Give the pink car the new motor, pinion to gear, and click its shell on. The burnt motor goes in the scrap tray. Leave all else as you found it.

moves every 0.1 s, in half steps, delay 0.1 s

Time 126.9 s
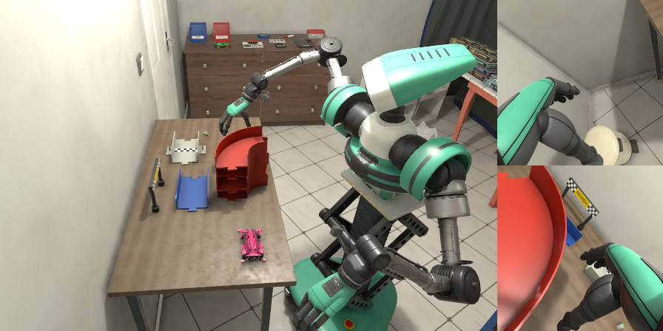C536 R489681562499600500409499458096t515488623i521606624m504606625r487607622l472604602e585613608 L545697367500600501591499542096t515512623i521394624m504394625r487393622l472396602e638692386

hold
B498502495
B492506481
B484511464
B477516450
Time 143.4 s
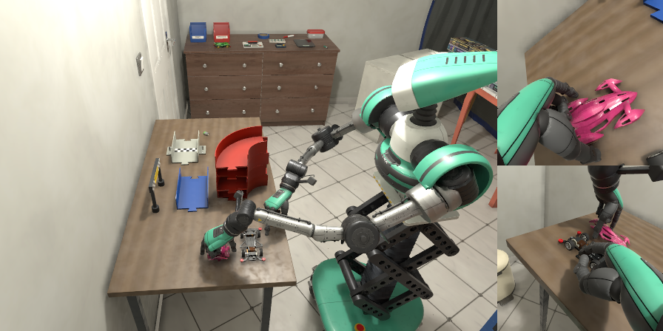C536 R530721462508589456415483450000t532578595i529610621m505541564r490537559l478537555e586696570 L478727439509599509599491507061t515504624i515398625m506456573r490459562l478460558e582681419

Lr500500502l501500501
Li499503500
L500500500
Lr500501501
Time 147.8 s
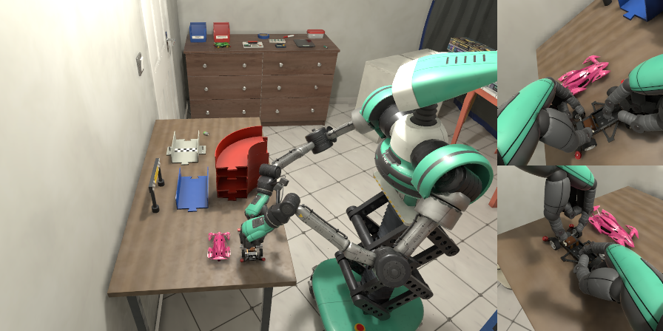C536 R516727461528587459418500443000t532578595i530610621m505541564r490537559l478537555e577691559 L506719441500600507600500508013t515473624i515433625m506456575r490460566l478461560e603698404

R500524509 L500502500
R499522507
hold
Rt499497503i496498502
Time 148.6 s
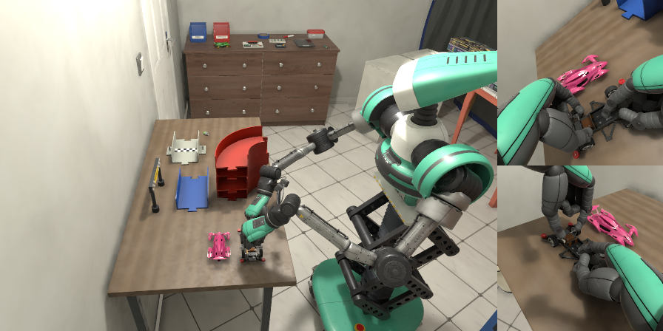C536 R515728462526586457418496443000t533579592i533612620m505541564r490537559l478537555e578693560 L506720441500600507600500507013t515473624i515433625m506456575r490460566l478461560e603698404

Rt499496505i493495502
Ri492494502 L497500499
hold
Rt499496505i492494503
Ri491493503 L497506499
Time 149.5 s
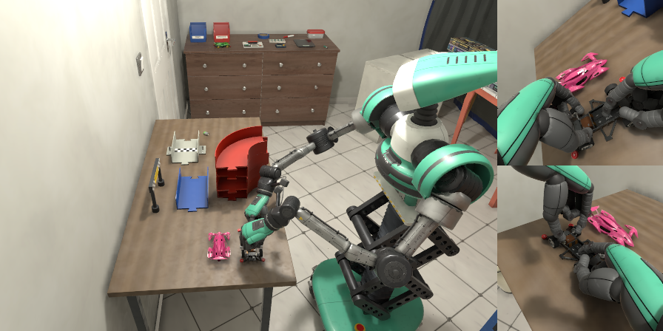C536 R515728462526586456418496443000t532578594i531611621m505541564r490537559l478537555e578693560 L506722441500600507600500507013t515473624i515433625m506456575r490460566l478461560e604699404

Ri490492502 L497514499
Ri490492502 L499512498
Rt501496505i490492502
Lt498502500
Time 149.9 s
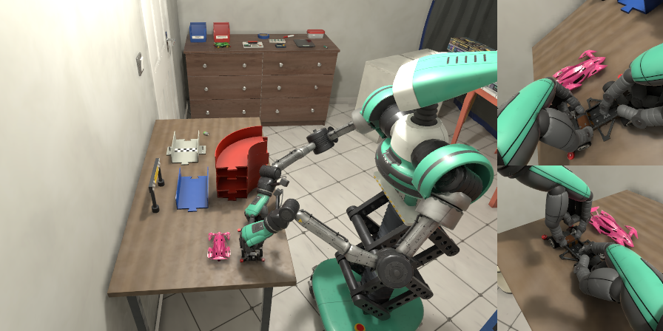C536 R515728462526586456418496443000t532578594i530611621m505541564r490537559l478537555e578693560 L506725441499600507600500507012t516473624i515433625m506456575r490460566l478461560e604699403

Lt499501500i500503500
Ri490491503 Li500505500
Li500505500
Lt499494499i500507498m500500499r500500499
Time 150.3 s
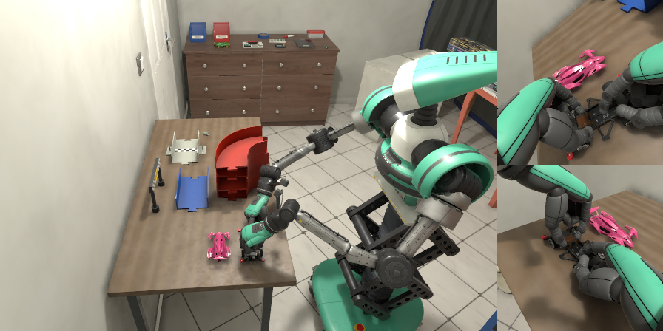C536 R515728462526586456418495443000t532578595i529611621m505541564r490537559l478537555e578693560 L506725441499600507600500507012t516473624i515434626m506456575r490460566l478461560e604699403

Rt501496504 Lt501480494i503520493m500500497r500500497l501500498
Ri490491503 Lt502468488i506531486
Lt503467485i507534483m500500497r500500497l501500497
Rt501496504 L499500498t502468486i507535483m500500497r500500497
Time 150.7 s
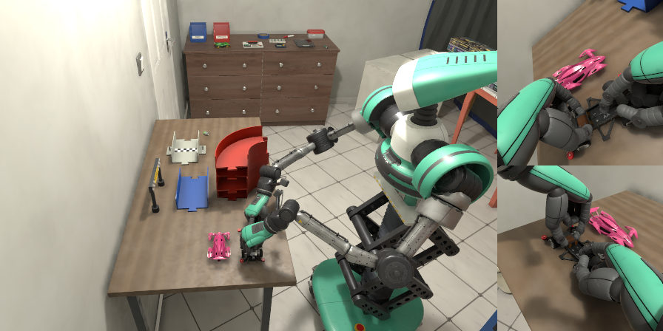C536 R515728461526586456418495443000t532578595i529610621m505541564r490537559l478537555e578693560 L506725441500600507600500507007t517469623i515436625m506456572r490460564l479461558e604699403

L497498499m500500497r500500497l501500497
L497494499m500500497r500500497
Rt501497503i490491503 L499492498m500500497r500500497l500500498
L499490498501500502500m500500497r500499497l500500498
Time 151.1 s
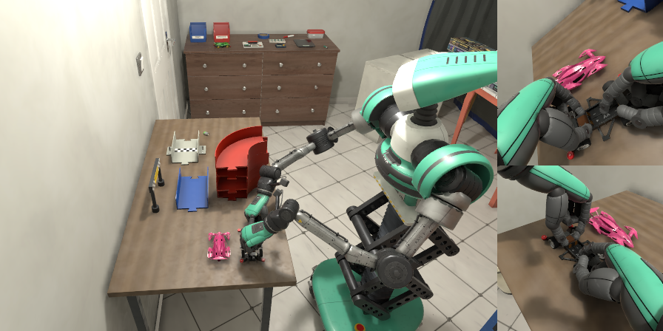C536 R515728461526586456418495443000t533577595i529610621m505541564r490537559l478537555e578693560 L506725441500600507600500507007t517469624i515437625m506456569r490460560l479461555e604699403

L497488499t502470487i506531485m500500497l500500498
L497474499t501474489i505528487m500500497r500499498l500499498
R503522505t501498503 L498458501t501482494i504521492m500500497r500499498l500499498
L498470501t500486496i502517495m500500497
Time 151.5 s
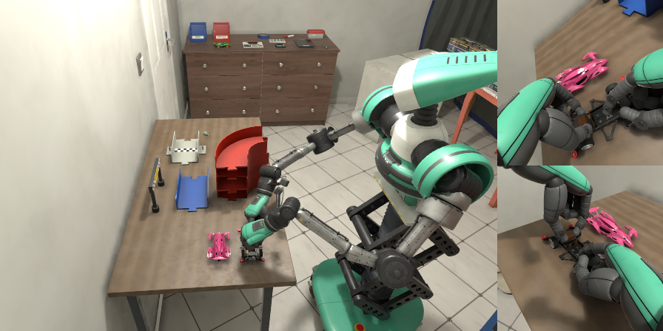C536 R515728462526586456418495443000t533577595i529610621m505541564r490537559l478537555e578693560 L506721440499600507600500507007t516469624i516437625m507456565r490459558l479460553e604698403

Rt501498502 Lt501486496m500499498r500499499l500499499
Li501516494r499499499
hold
Lt502484495i502515495r499498499
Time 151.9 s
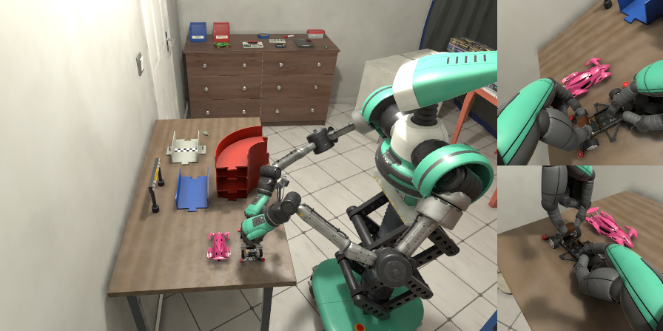C536 R515728462526586456418495443000t533578595i529610621m505541564r490537559l478537555e578693560 L506717441499600507600500507009t515471624i515437625m507455562r490458556l478459551e602697403

hold
Ri490490502 L499498498
R502518504 L501486497499500503500
R503514501 L504474494498500505500
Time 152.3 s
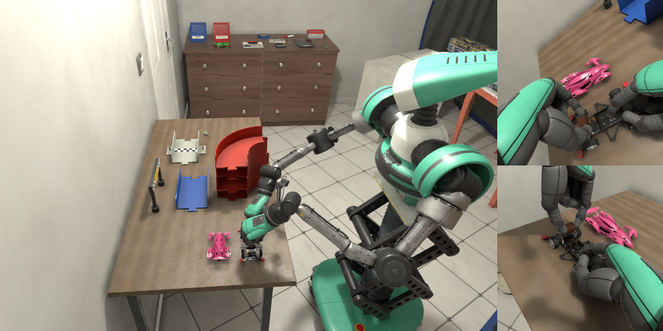C536 R515728462526586456418495443000t533578595i528610621m505541564r490537559l478537555e578693560 L506717441499600507600500507009t516470624i515437625m507455562r489457555l478459551e602697403

R503510501t500499501 L508462489498502505500
R502508499t499502498i493490503 L512452483498502505500
R502510499i496490503 L514446479498502505500
R502510499 L514444479498502505500
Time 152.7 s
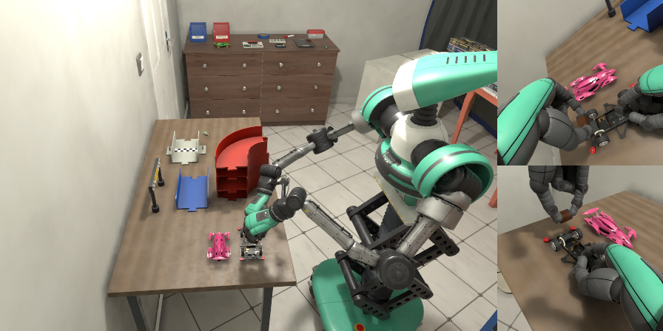C536 R515727461526586457418496443000t533576596i523608622m505541564r490537559l478537555e578692560 L508708438495600506600505506009t516470624i515437625m507455562r489457555l478459551e603696400

R503510501i498493502 L516444478496502506500
R503508501i499493502 L517444480497502508500
R504508500i500494502 L519444479499502507500
R504506500i500495502 L518444478498502505500
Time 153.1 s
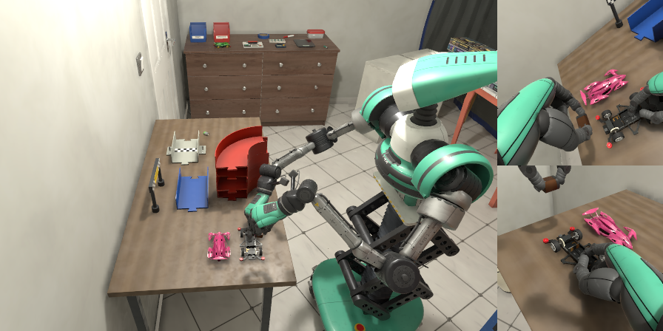C536 R515726461526586457418497443000t533578595i523607622m505541564r490537559l478537555e578692560 L511696434489599504599511504009t516470624i515437625m507455562r489457555l478459551e604694396

Ri500495502 L518442478496502506500
R502502499i499496501 L519442479497502508500
R502496499i499496501 L519444479497502508500
R503486501i500497501 L519444479496502506500t503484495
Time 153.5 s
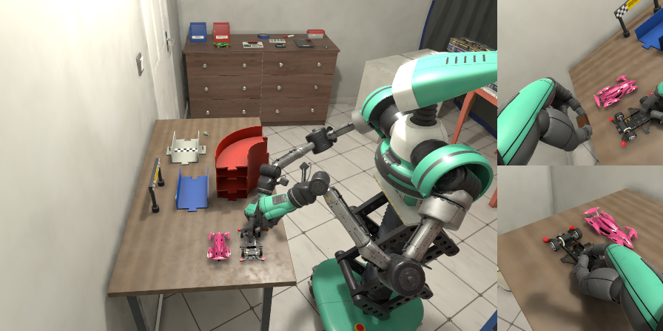C536 R515726461527587458418498443000t533578595i525607623m505541564r490537559l478537555e577692559 L515683429483599503599517503009t516470624i515437625m507455562r489457555l478459551e604691392

R502462504503502501500i500499500 L517442480498502505500
R499434507504502504500i504504499 L517442480499502507500
R500410509505502506500i504505498e480466517 L519446479497502508500
R502396508505504506500e477460516 L519448479497500508500
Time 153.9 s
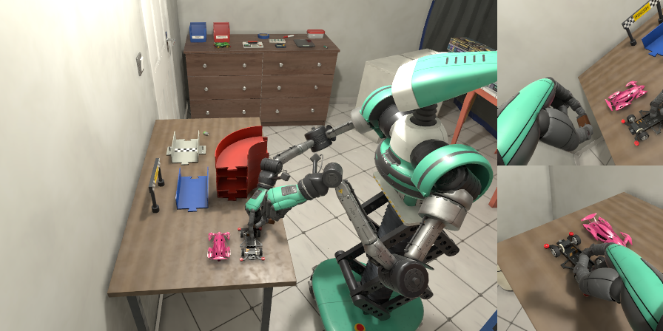C536 R515718462526588460417499444000t533578595i525605623m505541564r490537559l478537555e576689561 L518671424478598501598522501009t517470624i515437625m507455562r489457555l478459551e604687389

R502390508504504507500i502502499 L516454483498500505500
R503388505504504507500 L512462487497502504500
R504390507505504506500 L505478493
R503390505506504508500
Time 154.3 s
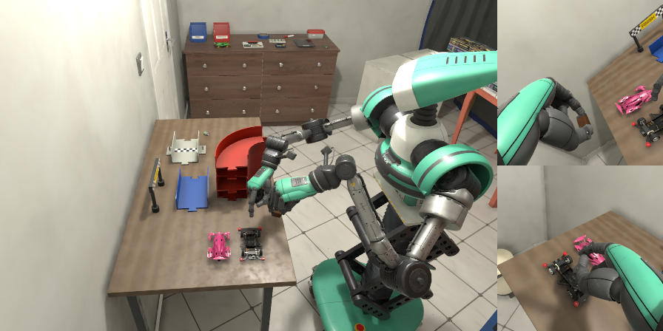C536 R516695464520590462415496447000t533578595i529609621m505541564r490537559l478537555e571681563 L522661420473596500596527500009t517470624i515437625m507455562r489457555l478459551e603684386

R503390505506504508500
R503392505505504506500
R503400505504504507500
R503418505504502507500e482452491
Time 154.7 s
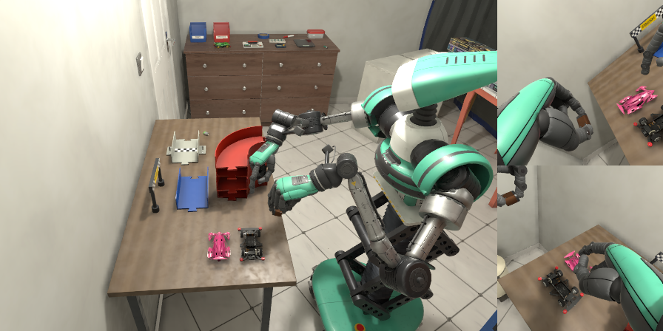C536 R516669465512593465414493450000t533578595i529609621m505541564r490537559l478537555e564668560 L522660420473596500596527499009t517470624i515437625m507455562r489457555l478459551e603683386

R502452504 L500500500501500502500
hold
R500500500
R500500500
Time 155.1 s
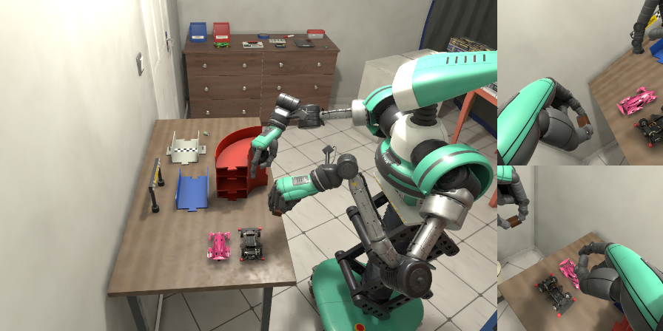C536 R517660466510594466414491450000t533578595i529609621m505541564r490537559l478537555e563664560 L522660420472596500596528500009t517470624i515437625m507455562r489457555l478459551e603683386

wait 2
L503498501
L504498500
Lt500484495
hold
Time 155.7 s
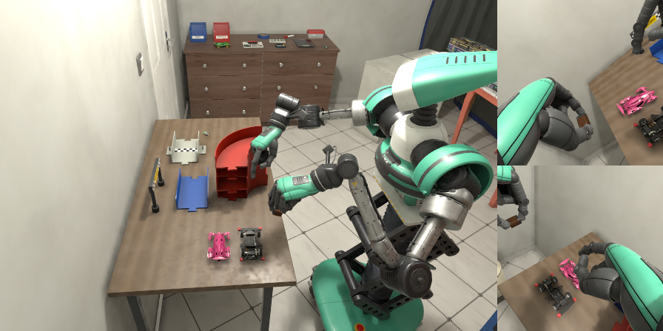C536 R517660466510594466414491450000t533578595i529609621m505541564r490537559l478537555e563664560 L522660420472596500596528500009t517470624i515437625m507455562r489457555l478459551e603683386

hold
B500499500
B500494498
R501500502500502500500 B501487497
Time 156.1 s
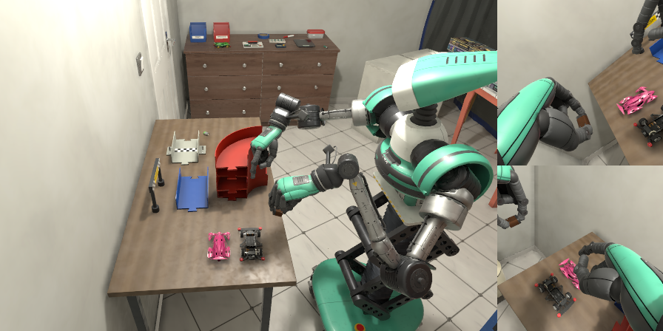C536 R517660466510594466414491450000t533578595i529609621m505541564r490537559l478537555e563664561 L522660420472596500596528500009t517470624i515437625m507455562r489457555l478459551e603683387

B502480495
B503474493
L499498507 B503468492
B504462491
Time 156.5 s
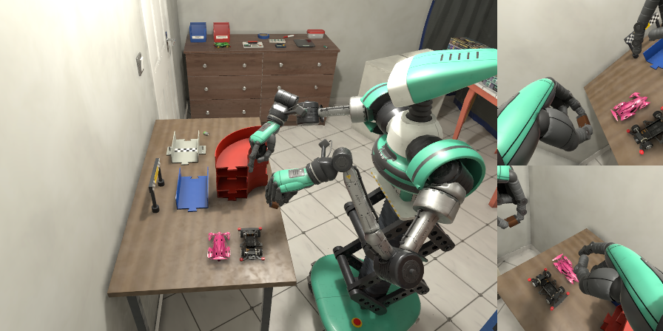C536 R515660476509594466413491452000t533578595i529609621m505541564r490537559l478537555e562664569 L519660430472596501596528498009t517470624i515437625m507455562r489457555l478459551e600683395

R501498502 B505456489
B505451488
B505446487
B505442485
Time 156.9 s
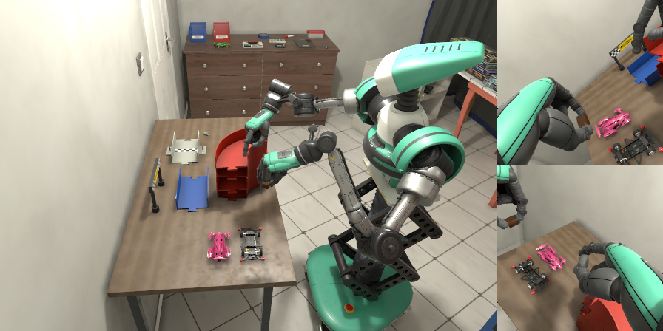C536 R510660498508594466411491455000t533578595i529609621m505541564r490537559l478537555e561664590 L514660452473596502596528495009t517470624i515437625m507455562r489457555l478459551e593683415

B506438484
B506435484
B506432484
B506431483
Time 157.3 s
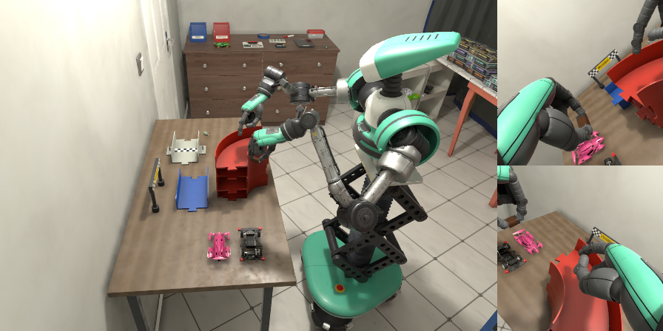C536 R506660531506594465409491459000t533578595i529609621m505541564r490537559l478537555e560664621 L507660485473596503596528491009t517470624i515437625m507455562r489457555l478459551e584683444

B506430482
B506429482
B507428482
B507429483
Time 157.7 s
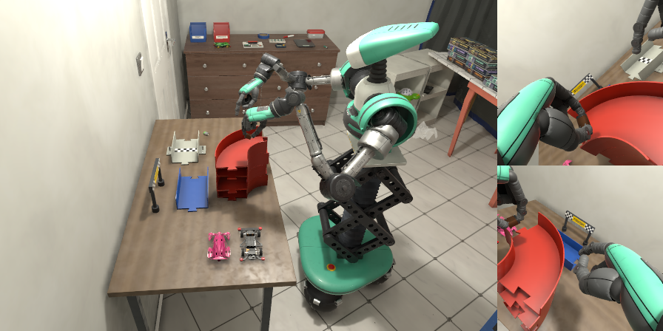C536 R502660569505594465407491464000t533578595i529609621m505541564r490537559l478537555e562664655 L501660523473596504595527486009t517470624i515437625m507455562r489457555l478459551e576683477

B506431483
B506433483
B506436484
B506439485
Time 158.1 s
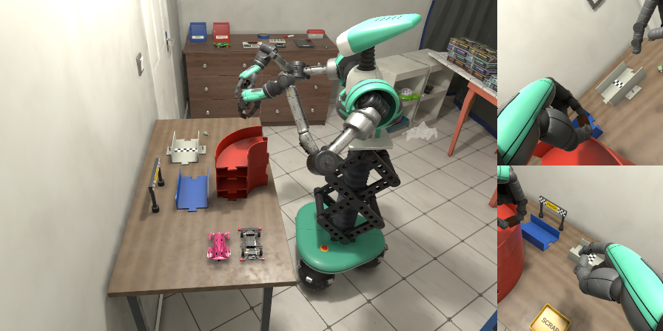C536 R501660612502594465405491470000t533578595i529609621m505541564r490537559l478537555e566664698 L497660565473596505594527480009t517470624i515437625m507455562r489457555l478459551e569683519

B505443486
B505448487
B505452488
B504457489
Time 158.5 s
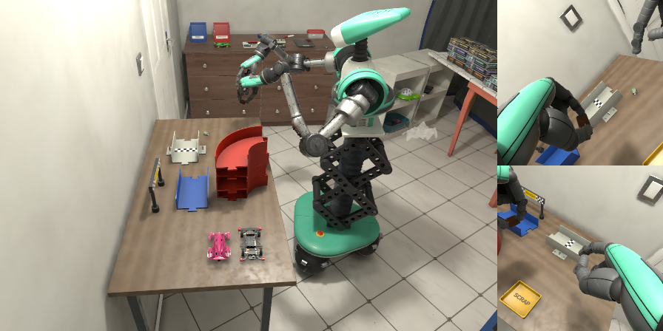C536 R501660638501594465404491473000t533578595i529609621m505541564r490537559l478537555e569664718 L495660593473596506593527476009t517470624i515437625m507455562r489457555l478459551e566683539

B503463491
B503470492
B503476494
B502482496
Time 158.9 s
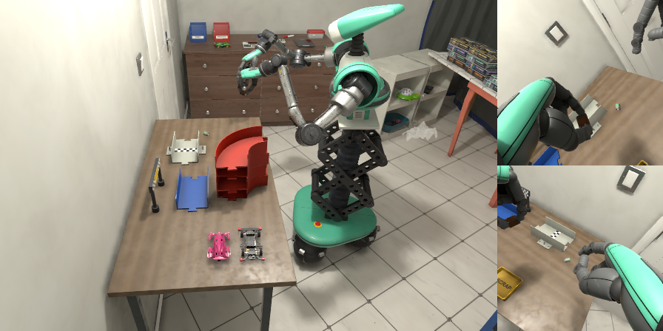C536 R502660659500593464403491476000t533578595i529609621m505541564r490537559l478537555e572664736 L495659613473596507592527474009t517470624i515437625m507455562r489457555l478459551e564683558

B501489497
hold
hold
hold
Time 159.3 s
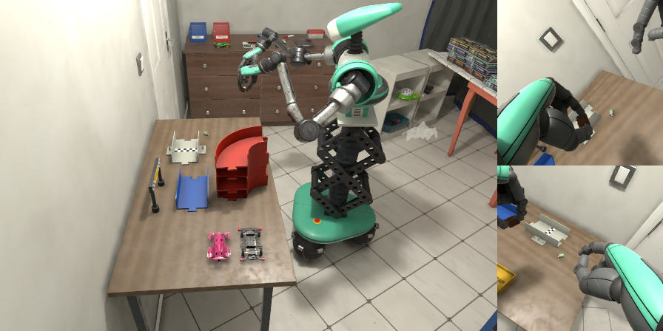C536 R503660665500594465403491477000t533578595i529609621m505541564r490537559l478537555e573664742 L495660620474596507592527473009t517470624i515437625m507455562r489457555l478459551e563683564

hold
hold
hold
hold
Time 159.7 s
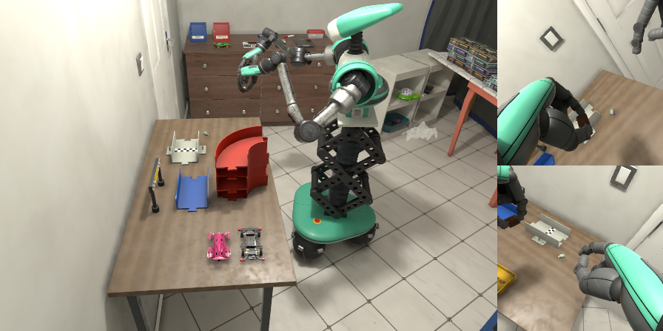C536 R503660665500594465403491477000t533578595i529609621m505541564r490537559l478537555e573664742 L495660619474596508592528473009t517470624i515437625m507455562r489457555l478459551e563683564

hold
L506528489497504497500
L512560481493510493500
L518582475490514490500
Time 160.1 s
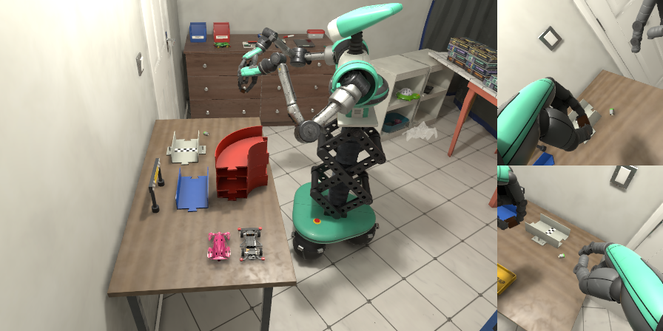C536 R503660665500594465403491477000t533578595i529609621m505541564r490537559l478537555e573664742 L496662618474596507592526472009t517470624i515437625m507455562r489457555l478459551e565684563

L521594470489516488500
L521600467489518488500
L521600470489518488500
L521600470489516488500
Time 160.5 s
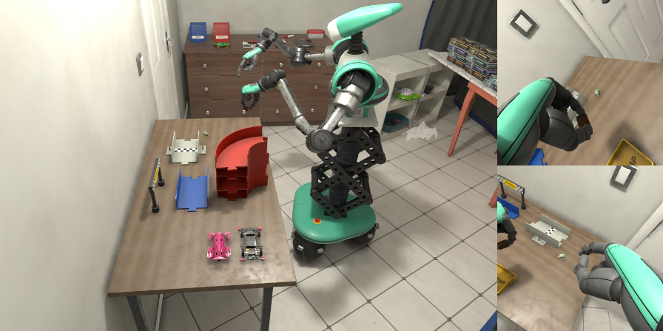C536 R503660665500594465403491477000t533578595i529609621m505541564r490537559l478537555e573664742 L500682612483598502590517459009t517470624i515437625m507455562r489457555l478459551e578691555

L521598470489516488500
L518588472492514488500
L515576475493512490500
L512558481493510493500
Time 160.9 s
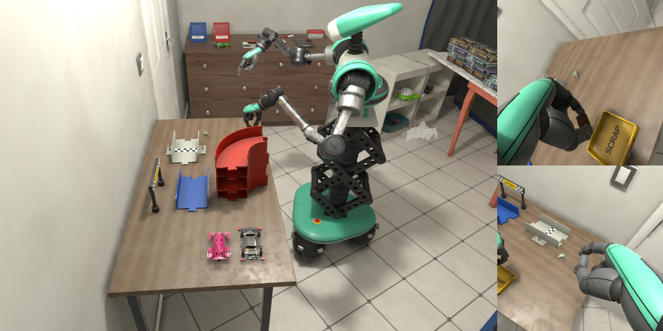C536 R503660665500594465403491477000t533578595i529609621m505541564r490537559l478537555e573664742 L505703605491600496585506448009t517470624i515437625m507455562r489457555l478459551e590693549

L509540486493508496500
L504522493
hold
hold
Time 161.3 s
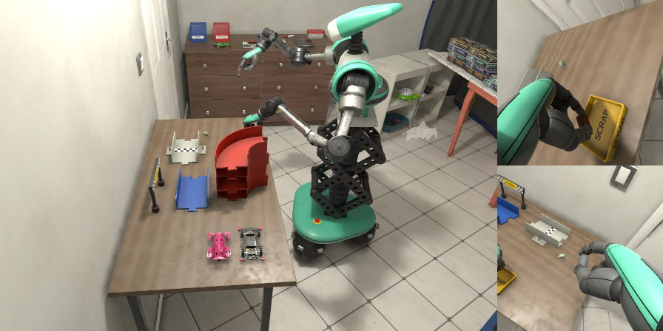C536 R503660665500594465403491477000t533578595i529609621m505541564r490537559l478537555e573664742 L507713602495600493582500443009t517470624i515437625m507455562r489457555l478459551e594693547

hold
L501498501
L501502501
L499522501
L497542500501500499500e514516512
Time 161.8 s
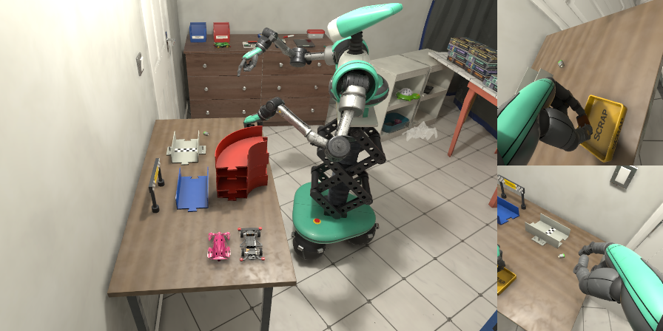C536 R503660665500594465403491477000t533578595i529609621m505541564r490537559l478537555e573664742 L507715602495600493582500443009t516470624i515437625m507455562r489457555l478459551e595694548

L497546500e515516510
L500536500
L500526500
L500518500t502488497i502511497
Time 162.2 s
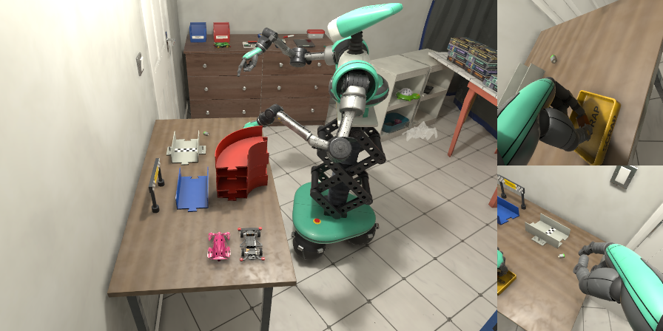C536 R503660665500594465403491477000t533578595i529609621m505541564r490537559l478537555e573664742 L506723602495600493582500443009t516470624i515437625m507455562r489457555l478459551e597696549

L501510501t500496499i500504499
Lt500501500i500499500
L500498500t500501500i500499500
Lt500502500i500498500
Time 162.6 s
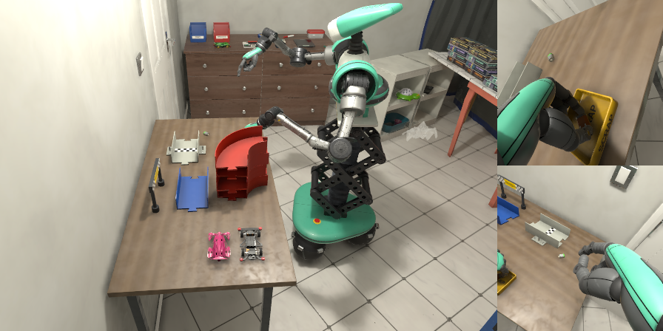C536 R503660665500594465403491477000t533578595i529609621m505541564r490537559l478537555e573664742 L507725602495600493582500443011t517472624i515435626m507455562r489457555l478459551e598697549

Lt500502500i500498500
Lt500504500i500497500
Lt500503500i500497500m500501502r500501502l500500502
Lt499502500m500501507r500502504l500501503
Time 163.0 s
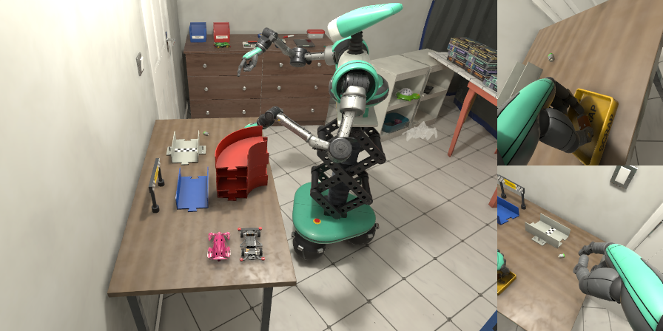C536 R503660665500594465403491477000t533578595i529609621m505541564r490537559l478537555e573664742 L506725602495600493582500443016t516475624i515432626m507455563r489457556l478459551e598697549

Lm500501509r501503505
Lm500501507r500501506l501502505
Lm500500505r500500504l501500503
Lr500500504l500500503
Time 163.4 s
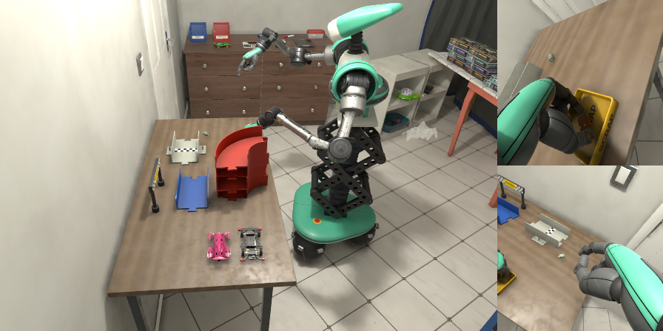C536 R503660665500594465403491477000t533578595i529609621m505541564r490537559l478537555e573664742 L506725602495600493582500443016t516476624i515431626m507457571r490459562l478461556e598697549

Ll500500502
Lm499500501r500500502l501501502
L500496500t499503501i500497500r500500502l501500501
L500472500t499503500m500500501l501500501
L494450503l500500501
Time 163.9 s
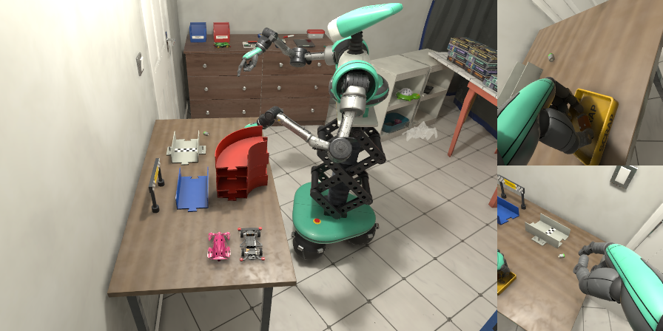C536 R503660665500594465403491477000t533578595i529609621m505541564r490537559l478537555e573664742 L506724602495600493582500443017t516476624i515430626m506457573r490459565l479461559e598697549

L468448516
L438460530
L418478538
L409492541
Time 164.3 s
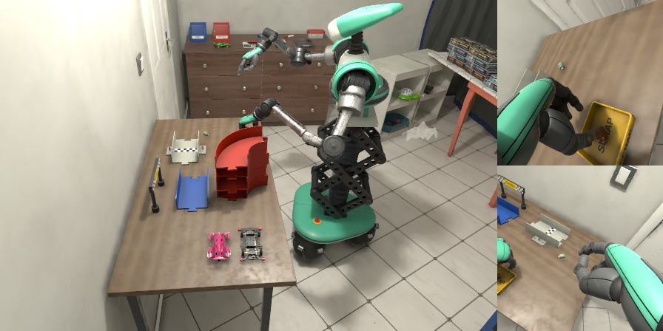C536 R503660665500594465403491477000t533578595i529609621m505541564r490537559l478537555e573664742 L500714605496600493582500443021t515479624i515428626m507457574r490460566l479461560e587695552

L409498541
L411500542
L411500542
L409500541503498503500
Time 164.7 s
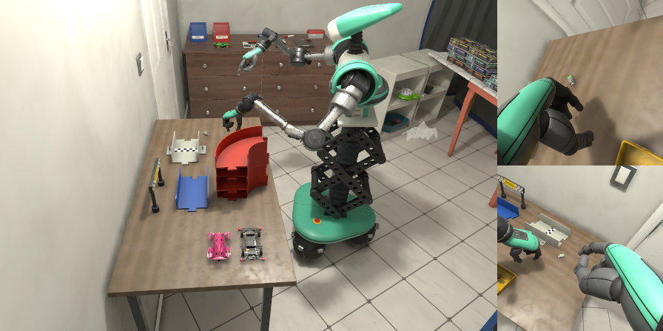C536 R503660665500594465403491477000t533578595i529609621m505541564r490537559l478537555e573664742 L478714616497600493582499443021t515479624i515428626m507457574r490460566l479461560e567691569

L409500541
L412500541
L424500536
L437500529
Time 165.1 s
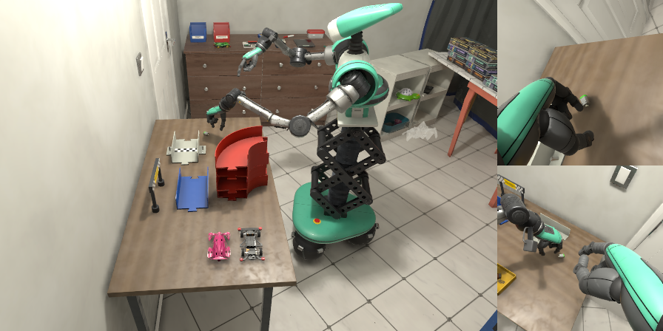C536 R503660665500594465403491477000t533578595i529609621m505541564r490537559l478537555e573664742 L461714624497600494582499443021t515479624i515428626m507457574r490460566l479461560e556684581

L451500521
L465500516
L483502508
hold
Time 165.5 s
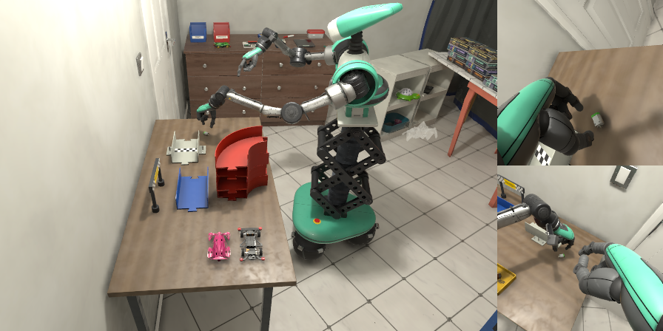C536 R503660665500594465403491477000t533578595i529609621m505541564r490537559l478537555e573664742 L449714629496600494582500443021t515479624i515428626m507457574r490460566l479461560e549674592

L499502499
hold
hold
hold
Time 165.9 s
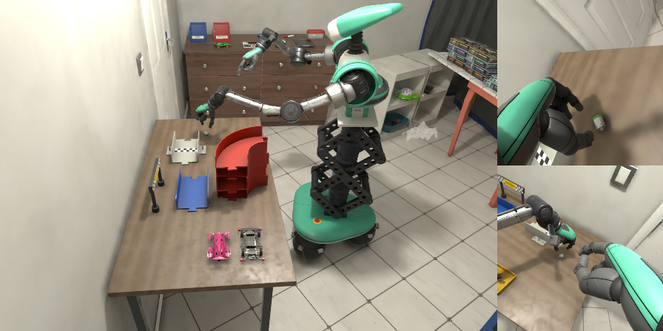C536 R503660665500594465403491477000t533578595i529609621m505541564r490537559l478537555e573664742 L449714629496600494582500443021t515479624i515428626m507457574r490460566l479461560e549675592

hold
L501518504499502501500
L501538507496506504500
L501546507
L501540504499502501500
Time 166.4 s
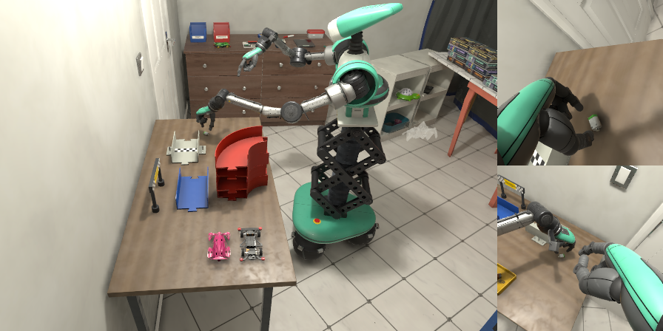C536 R503660665500594465403491477000t533578595i529609621m505541564r490537559l478537555e573664742 L449720630494600493581501441021t515479624i515428626m507457574r490460566l479461560e550676593

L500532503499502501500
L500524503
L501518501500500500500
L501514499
